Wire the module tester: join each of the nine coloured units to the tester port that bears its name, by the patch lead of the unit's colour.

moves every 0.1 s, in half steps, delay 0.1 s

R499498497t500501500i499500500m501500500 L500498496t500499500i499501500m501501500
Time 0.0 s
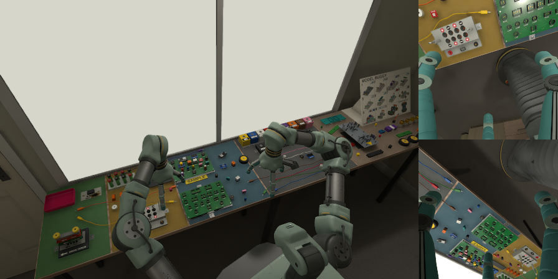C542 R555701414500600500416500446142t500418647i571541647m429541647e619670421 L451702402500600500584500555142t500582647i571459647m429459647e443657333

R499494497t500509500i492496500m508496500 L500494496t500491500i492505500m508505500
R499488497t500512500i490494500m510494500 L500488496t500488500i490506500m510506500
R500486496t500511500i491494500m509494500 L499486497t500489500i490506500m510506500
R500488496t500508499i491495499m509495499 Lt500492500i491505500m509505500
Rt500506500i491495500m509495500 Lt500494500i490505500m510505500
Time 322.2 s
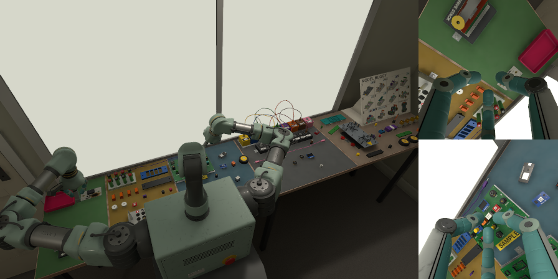C542 R493726498476586545539551424016t500485647i514508647m486508647e574684451 L350723411483598500402483498026t500521647i518490646m482490647e346671342

R468606584509486505500t500505500i495497500m504498500
R466608583509486505500t500505500i495497500m504498500
R468602579509488505500t500505500i495497500m504497500
R471592571510490503500t500505500i495497500m505497500
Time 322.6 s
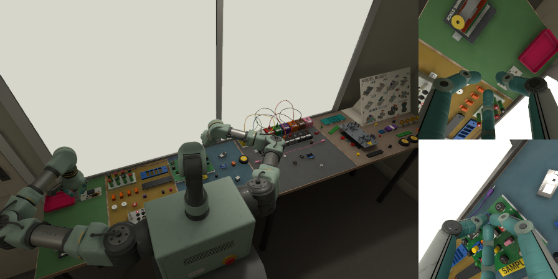C542 R487742511471584546543555428004t500491647i509505647m490506647e567695451 L350723411483598500402483498026t500521647i518490646m482490647e346671342

R477572556508492502500m505497500
R485552540505494503500t500504498i495497497m504498498
R493528524503496502500t500506497i493496496m505497497
Rt500505497i494496496
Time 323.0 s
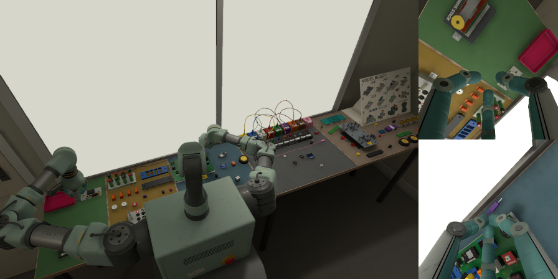C542 R482756521467582548546558433000t500493648i507504648m493504648e559702451 L350723411483598500402483498026t500521647i518490646m482490647e346670342

Rt500506497i493495496m506496496
hold
Rm506496497
hold
Rt500505497i493496496
hold
R499496497
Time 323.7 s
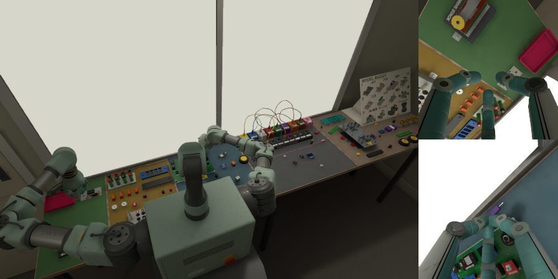C542 R482758523466581548546559434000t500494647i506504648m493504647e557703451 L350723411483598500402483498026t500521647i518490646m482490647e346670342

Rm506497497
hold
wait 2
R499506506502502501500
R496516514t500505498i494497497
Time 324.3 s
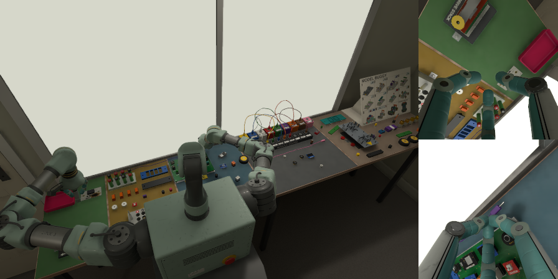C542 R482758523466581548546559434000t500494647i506504648m493504647e557703451 L350723411483598500402483498026t500521647i518490646m482490647e346670342

R492528521503504502500
R491530523
R494530517t500504497
R498524508
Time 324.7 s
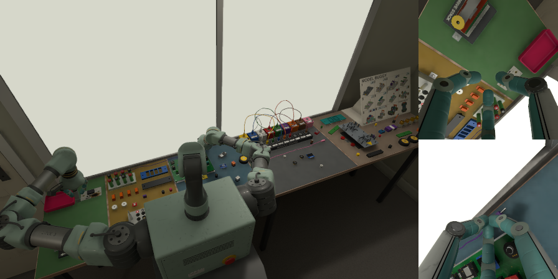C542 R480762527467580550545560434000t500494647i506505648m493504647e554705451 L350723411483598500402483498026t500521647i518490646m482490647e346670342

R502522501
R501518498
R501512498
hold
